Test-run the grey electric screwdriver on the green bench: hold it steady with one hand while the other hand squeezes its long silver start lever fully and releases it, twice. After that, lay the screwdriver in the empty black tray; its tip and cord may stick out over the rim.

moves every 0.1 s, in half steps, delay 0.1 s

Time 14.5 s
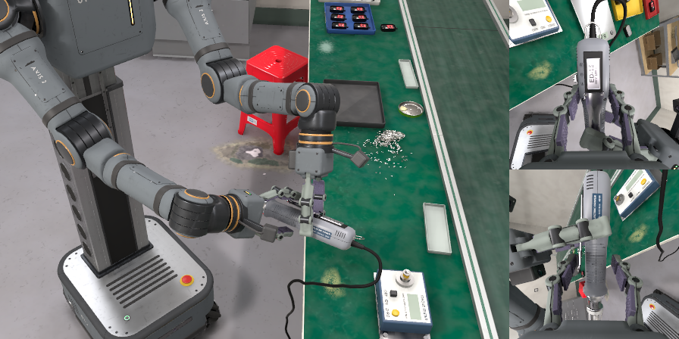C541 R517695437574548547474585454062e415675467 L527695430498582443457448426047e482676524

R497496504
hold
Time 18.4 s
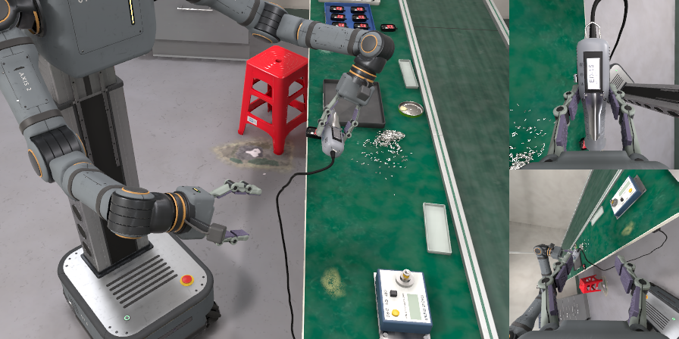C541 R496682424575547547475585454074e404677458 L548712525459585466409462515047e508675594

L523520641497546490500
L523520641497546490500
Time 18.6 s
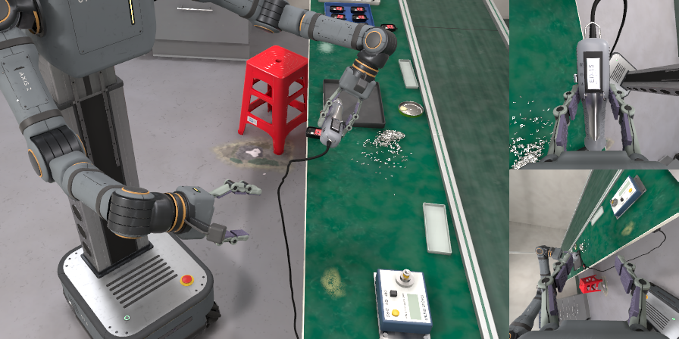C541 R496682424575547547475585454074e404677458 L550714536457585471411464528047e508670600

L523520641495544489500
L523520641495544489500
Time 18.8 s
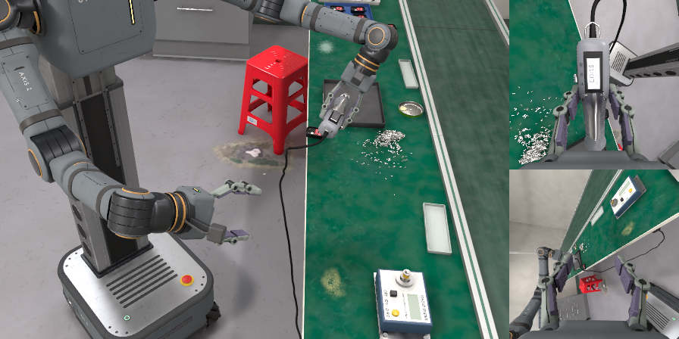C541 R496682424575547547475585454074e404677458 L553717550456586476415468543047e509664608

L525520639495542489500
L527522639496540487500
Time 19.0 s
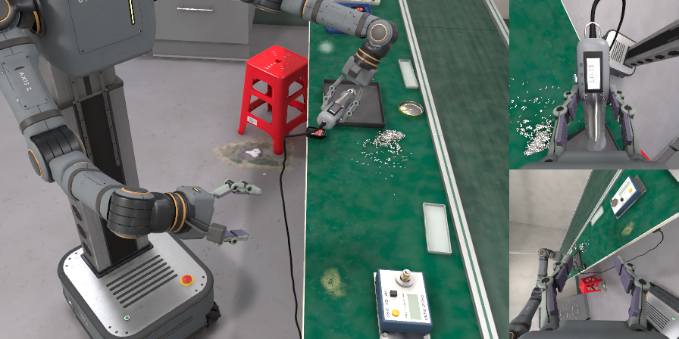C541 R496682424575547547475585454074e404677458 L554719559456587479419471551047e509661610

L527524637494536485500
L530526635494532483500
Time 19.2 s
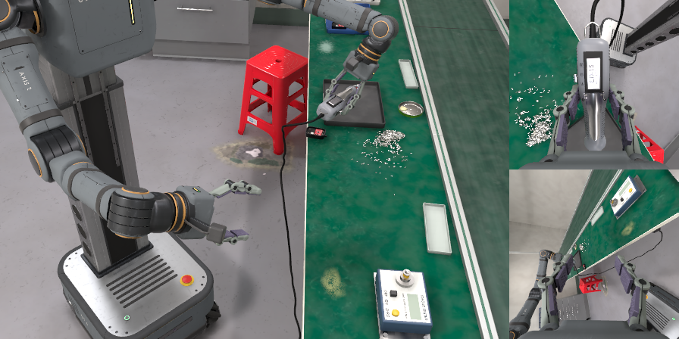C541 R496682424575547547475585454074e404677458 L557721570456588483424474560047e509657614

L532528634495526481500
L538532631493518479500
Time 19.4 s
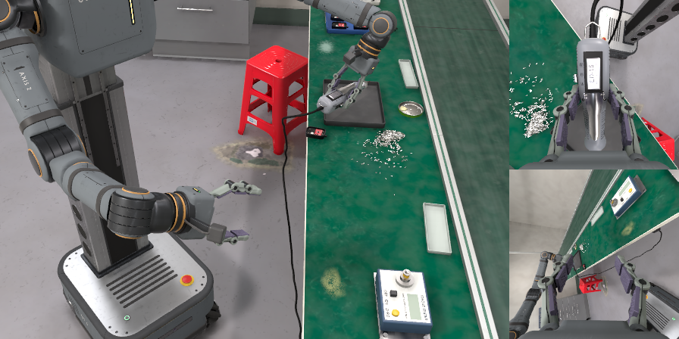C541 R496682424575547547475585454074e404677458 L560724581459590484429479567047e509652617

L543536625493508475500
L547538610494496473500
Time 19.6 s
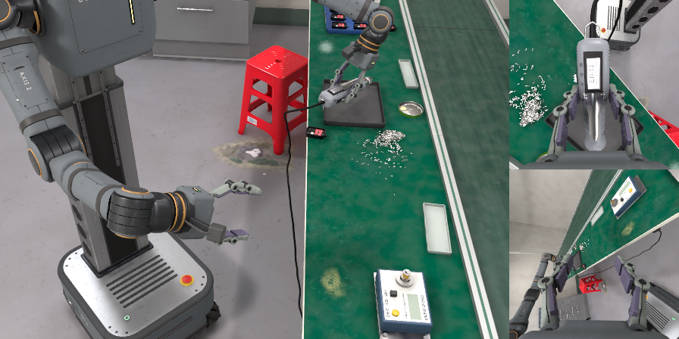C541 R496682424575547547475585454074e404677458 L563727592463592484432485572047e509649619

L546538587496484471500
L538530560497480475500
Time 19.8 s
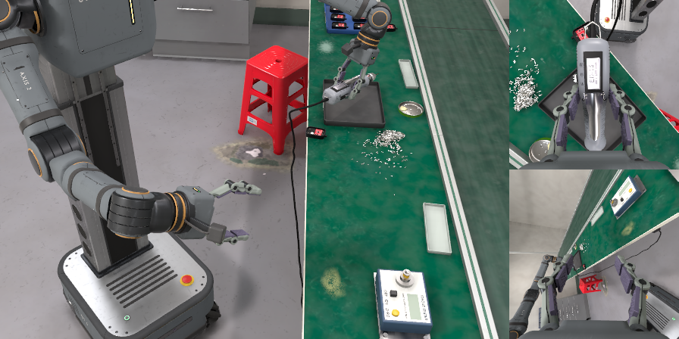C541 R496682424575547547475585454074e404677458 L568731601470594481430492571047e508648619

L525520536499482482500
L512506518499488490500
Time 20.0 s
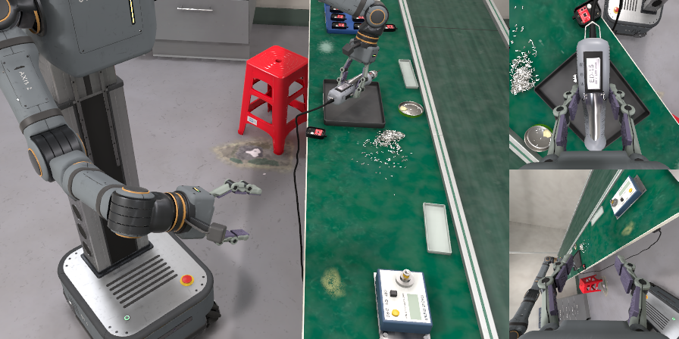C541 R496682424575547547475585454074e404677458 L571734606478595479425498567047e508649620

hold
hold
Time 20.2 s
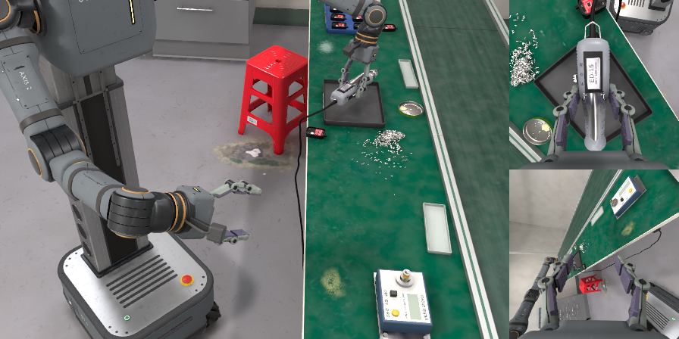C541 R496682424575547547475585454074e404677458 L573735608482596478423500564047e507649620

hold
hold
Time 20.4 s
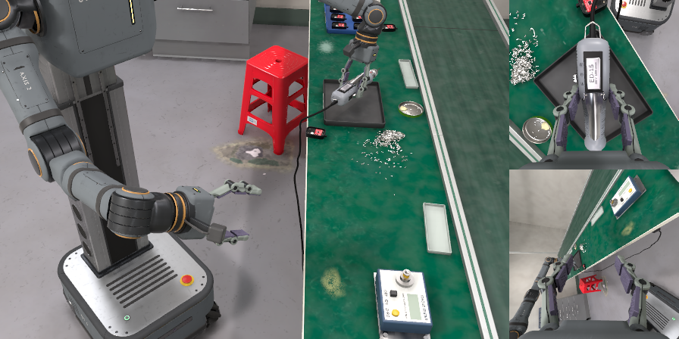C541 R496682424575547547475585454074e404677458 L573735608482596478423500564047e507649620

hold
R496498499
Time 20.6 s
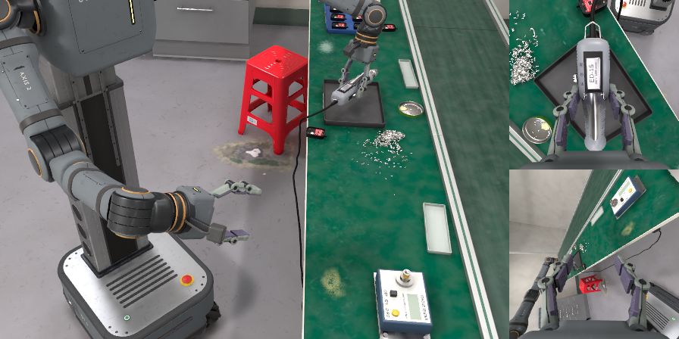C541 R496682424575547547475585454074e404677458 L573735608482596478423500564047e507649620

R496498497 L491492495
hold
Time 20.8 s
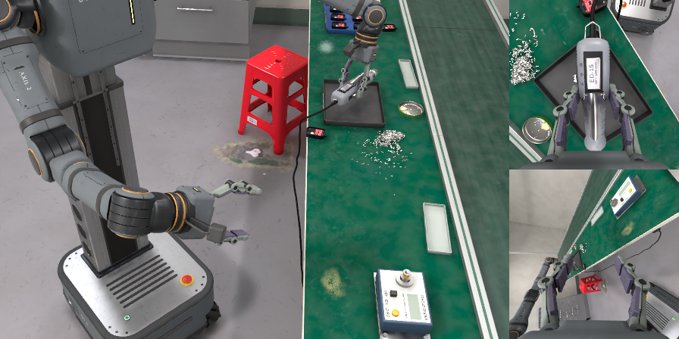C541 R496682424575547547475585454074e404677458 L573735608482596478423500564047e507649620

hold
R494498499
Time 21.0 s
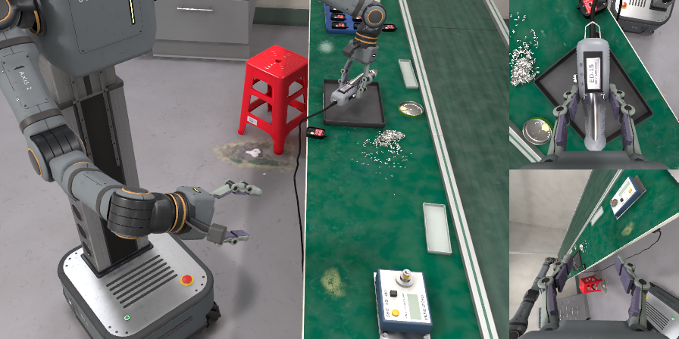C541 R496682424575547547475585454074e404677458 L572735607482596478423500564047e507648621

hold
hold
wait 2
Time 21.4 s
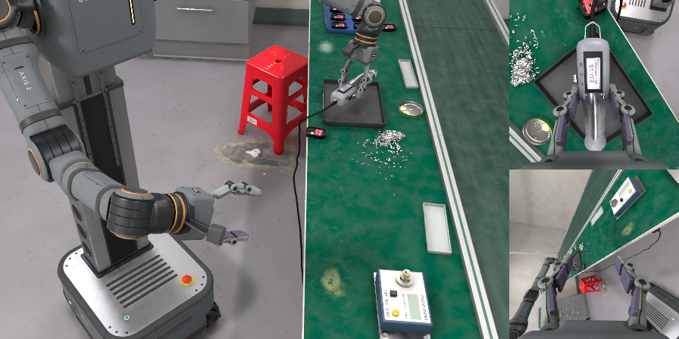C541 R496682424575547547475585454074e403677458 L572735607482596478423500564047e507648621

L494500501
L496508501502500498500
L496526501
